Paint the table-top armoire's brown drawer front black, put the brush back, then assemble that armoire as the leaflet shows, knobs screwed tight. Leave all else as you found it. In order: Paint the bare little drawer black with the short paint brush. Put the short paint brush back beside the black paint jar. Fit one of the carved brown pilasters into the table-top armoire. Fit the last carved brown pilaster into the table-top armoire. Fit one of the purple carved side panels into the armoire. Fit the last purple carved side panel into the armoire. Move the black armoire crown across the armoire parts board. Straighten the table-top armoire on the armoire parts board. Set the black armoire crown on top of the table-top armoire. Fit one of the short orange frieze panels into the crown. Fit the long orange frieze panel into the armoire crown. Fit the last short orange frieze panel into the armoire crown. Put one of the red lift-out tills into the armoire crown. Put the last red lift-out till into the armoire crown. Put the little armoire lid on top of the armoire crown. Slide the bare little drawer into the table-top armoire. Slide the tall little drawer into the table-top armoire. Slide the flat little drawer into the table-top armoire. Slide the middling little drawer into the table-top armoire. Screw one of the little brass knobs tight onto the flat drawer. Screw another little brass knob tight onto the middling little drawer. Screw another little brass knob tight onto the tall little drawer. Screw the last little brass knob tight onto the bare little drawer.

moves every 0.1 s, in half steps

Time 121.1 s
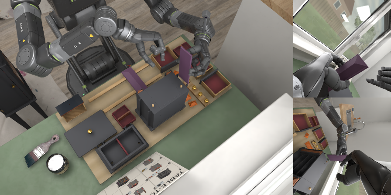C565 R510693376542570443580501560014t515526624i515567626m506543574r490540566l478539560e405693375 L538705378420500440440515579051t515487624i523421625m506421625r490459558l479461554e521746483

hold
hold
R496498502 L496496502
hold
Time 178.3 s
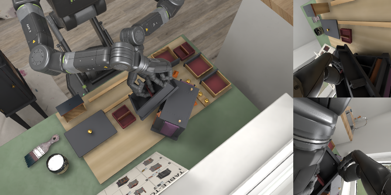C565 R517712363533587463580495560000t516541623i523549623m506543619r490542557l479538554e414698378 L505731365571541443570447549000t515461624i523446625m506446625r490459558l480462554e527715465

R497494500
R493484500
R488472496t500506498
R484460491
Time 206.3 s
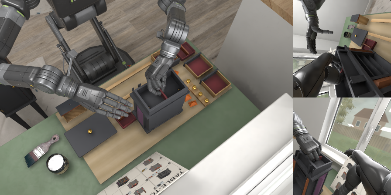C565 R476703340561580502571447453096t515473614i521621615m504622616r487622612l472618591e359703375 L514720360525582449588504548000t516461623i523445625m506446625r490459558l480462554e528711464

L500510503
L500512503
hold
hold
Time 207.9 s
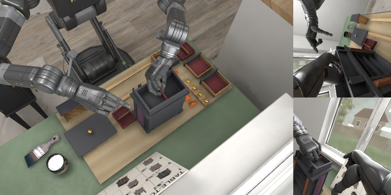C565 R476703340561580502571447453074t514486622i516605624m506546582r489541577l478541582e359703375 L514720360525582448588504548000t515461623i523446625m506446625r490459558l480462554e528712464

Rm500498493r501499490
Rm501499495
Rt500506501i500495501m500499496r500500497l500500497 L499512502t501487495i499506498m499506497l499500500
Rt500511501i500489501r500500498 Lt500501500i500501500m500501500l500500501
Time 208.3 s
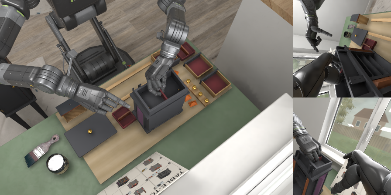C565 R476703340561580502571447453070t515489623i515603625m506544575r490540567l479539561e359703375 L514720360525582448588504548000t515461623i523446625m506446625r490459558l479462554e528712464

Rt500515501i500488501l500500499 Li500499500m500499500l501500500
Rt500513496i500492499 Lt500501500i500498500m500498500l501500500
Rt500512490i500491491 L503512502t500500499i500496501m500497500
Rt501512483i500489484 Lt500501499i500494501m500496500
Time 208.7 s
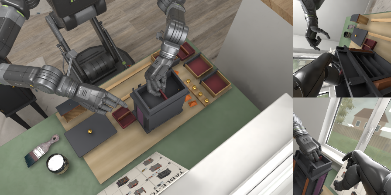C565 R475703340561580502571447453044t515507621i515589624m506544574r490540566l478539560e359703375 L514720360525582448588504548005t515465624i522446624m506444625r490459558l479462554e528712464

Rt501509486i501489483 Lt500507500i501487501m500490500r500500502l500500502
Rt501511491i501490490 Lt500511501i501485501m500490501r500502503l500500503
Rt500504497i501496496 Lt500508501i502481502r500501506
Rt500503499i500497499 Li503482502
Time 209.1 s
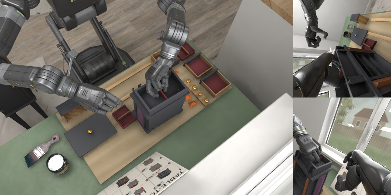C565 R476703340561580502571447453025t517519607i516575608m506544574r490540566l478539560e359703375 L514721360525582448588504548022t515474624i522439623m506434625r490460561l479462556e528712464

Ri500498499 Li503484502m500498500l500500501
Rt500505499i501494499m500500498r500500498l501500499 Lt500499500i503487502m500499500r500500502l500500501
Rt500503500i500497501m501500500r501500500l501500500 Li503489502r500500502
Rt500504499i500496499m500500499r500500499l500500499 Li503491502l501499501
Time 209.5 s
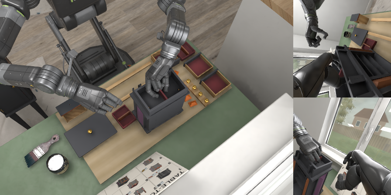C565 R476703340561580502571447453020t516522606i517571607m506544573r490540565l479539559e359703375 L514721360525582448588504548027t515474624i523431624m506433625r490460564l479462558e528712464

Rt500499500i500501500m500500501r500500501l500500501
Rt500499500i500498500l500500501 Li503492502r500500501l500499501
Rt500499501i499501501 Li503493502
Ri500501501 Ll500500501
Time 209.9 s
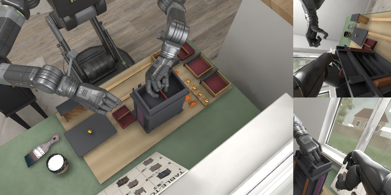C565 R476703340561580502571447453020t516522606i517570607m506544574r490540566l479539560e359703375 L514720360525582448588505548027t515473624i524431625m506433625r490460566l479461559e528712464

L498512503i503494502
hold
L498500506i503494502
L496476509
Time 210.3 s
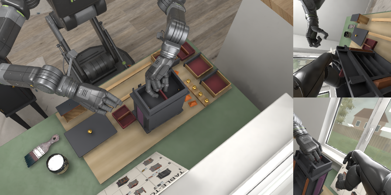C565 R476703340561580502571447453020t516522607i517571608m506544574r490540566l479539560e359703375 L514720360524582448587504548027t515473624i524430626m506433625r490460566l479461559e528712464

L495452514
L492432517i500501500
R504500521 L498436523500498503500i498506499
R516508552499500502500 L505454524498496506500i497507498
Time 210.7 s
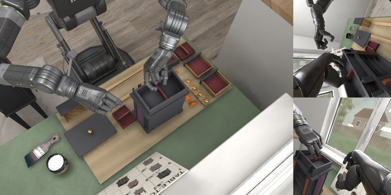C565 R476703341561579502570447453020t516522607i517571608m506544574r490540566l479539560e359703375 L513709363524582449587504548028t515473624i526427627m506433625r490460566l479461559e529706464

R528516582501498506500 L521474531496490515500e522502527
R537522603500496510500 L536486542494480525500
R543528613499494514500 L550494553492472534500
R544532614501494518500 L553498555490468540500
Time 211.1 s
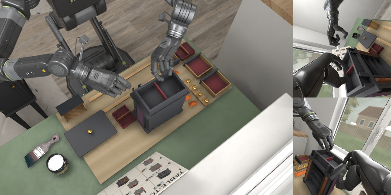C565 R483708360555583503575452455020t516522607i517571608m506544574r490540566l479539560e363704374 L519705371518584448578520559026t515473624i524433625m506433625r490460566l479461559e535710472

R544536608502494521500 L555496554490466543500
R545542607502492524500 L553494550491464546500
R548546602501490526500e583498493 L551494546493464545500
R552552597501490526500e592498497 L549494542495464544500
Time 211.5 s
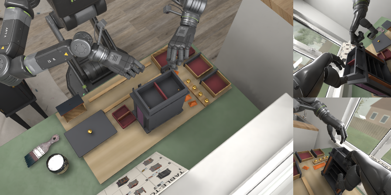C565 R492717382541591507584466458020t516522607i517571608m506544574r490540566l479539560e378705372 L530705381504584446550545574026t515473624i524433625m506433625r490460566l479461559e540720485

R556560592502490527500e599504505 L548494539496462545500
R560564586503490525500e603510513 L547494538499462544500
R565566577503490522500e603512520 L547494538499464544500
R568570569504492521500e599518528 L546494535499464544500
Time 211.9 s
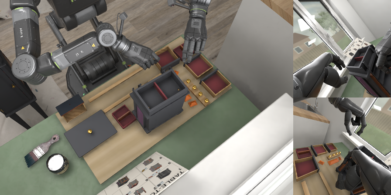C565 R504731400523597511592482464020t516522607i517571608m506544574r490540566l479539560e399706374 L540704388492582444512557582026t515473624i524433625m506433625r490460566l479461559e542725495

R574574558504492518500e596522535 L546494535501466541500
R578576546505494514500e589524542 L546494535502472537500
R581578532506494509500 L541496531504478528500
R585580517505496506500 L537496528502486517500
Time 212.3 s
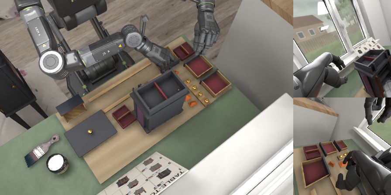C565 R521747410511598516595495469020t516522607i517571608m506544574r490540566l479539560e418711383 L550703395482580442480554581026t515473624i524433625m506433625r490460566l479461559e543727502

R579582502505496504500 L521498518501494508500
R566576492503498502500 L508498509
R544566488
R524548491501500498500 L496496499
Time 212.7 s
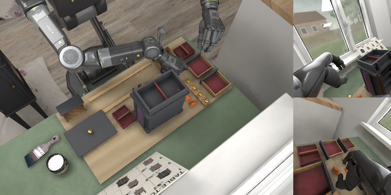C565 R535764410507598519596499471020t516522607i517571608m506544574r490540566l479539560e430717393 L554703398480579442475553581026t515473624i524433625m506433625r490460566l479461559e543727504

R508530493
R500512497
hold
hold
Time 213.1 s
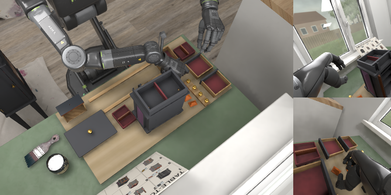C565 R537768410507598519596499471020t516522607i517571608m506544574r490540566l479539560e431719395 L553703398480579442475553581026t515473624i524433625m506433625r490460566l479461559e543727504

hold
hold
hold
hold
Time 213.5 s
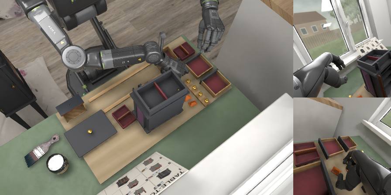C565 R537768409507598519596498470020t516522607i517571608m506544574r490540566l479539560e431719394 L553703398480579442475553581026t515473624i524433625m506433625r490460566l479461559e543727504

R495496496 L494496498
hold
hold
hold
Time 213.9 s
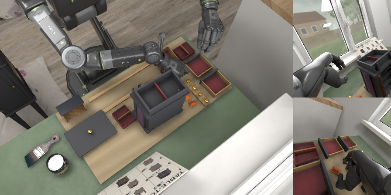C565 R536768409508598519596498470020t516522607i517571608m506544574r490540566l479539560e431719394 L553703397480579442475553581026t515473624i524433625m506433625r490460566l479461559e543727503

hold
R497516500
R497532500
R496540502e500514507
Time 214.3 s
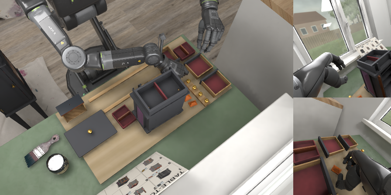C565 R536772409507598519596499470020t516522607i517571608m506544574r490540566l479539560e431721395 L553703397480579442475553581026t515473624i524433625m506433625r490460566l479461559e543727503

R496532502
R497528500
R497522500
R497514500
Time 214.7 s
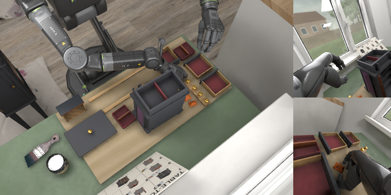C565 R536778409507598519596499470020t516522607i517571608m506544574r490540566l479539560e431723396 L553703397480579442475553581026t515473624i524433625m506433625r490460566l479461559e543727503

R497504500
hold
L497500500
hold
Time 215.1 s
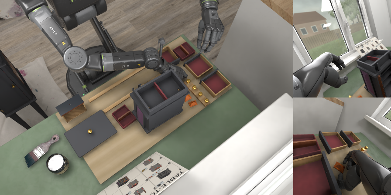C565 R536778409507598519596499471020t516522606i517571608m506544574r490540566l479539560e431724396 L553703397480579442475553581026t515473624i524433625m506433625r490460566l479461559e543727503

Rt501505500i500495500
hold
Ri501495500
Ri501495500
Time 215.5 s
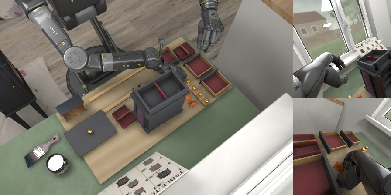C565 R536778409507598519596499471015t517525606i517567608m506544574r490540566l479539560e431724396 L553703397480579442475553581026t515473624i524433625m506433625r490460566l479461559e543727503

Ri500495500
Rt500503500i500495500
Rt500504500i500495500
Rt500505500i501495500
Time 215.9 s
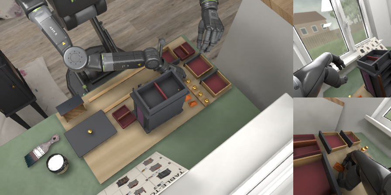C565 R536778409507598519596499471012t517526606i518562608m506544574r490540566l479539560e431724396 L553703397480579442475553581026t515473624i524433625m506433625r490460566l479461559e543727503

Rt500501500i500498499l500500499
Rt500503498i501496497m500500497r500500497l500500497
R497502500l501500497
Rm500500497r500500497
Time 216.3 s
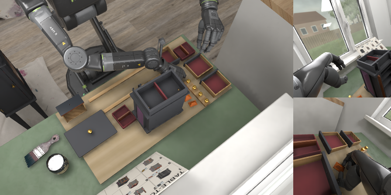C565 R536778409508598519596498470010t517527606i518562608m506544572r490540564l479539558e431724396 L553703397480579442475553581026t515473624i524433625m506433625r490460566l479461559e543727503

Rm500500497r500500497l501501497
hold
Rt500502499m500500497r500500497
Rm500500497r500500497l500500498
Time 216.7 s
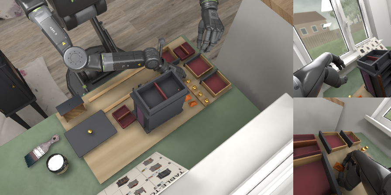C565 R536778409508598519596498470010t517528606i518562608m506544569r490540561l479540555e431724396 L553703397480579442475553581026t515473624i524433625m506433625r490460566l479461559e543727503

hold
Rm500500497r500501498l500501498
R498494499
R501486496
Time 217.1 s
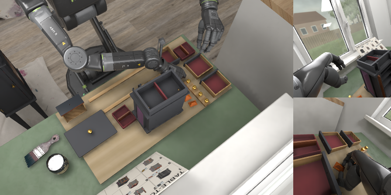C565 R536778409507598519596499470010t517528607i518562608m506544565r490541558l479541553e431724396 L553703397480579442475553581026t515473624i524433625m506433625r490460566l479461559e543727503

R502480497m500501499r500501499
R502478497t500501499i500497499m500501500r499502499
R500478497t500500499m500500501r499501501l500500501
R501480496m500500502
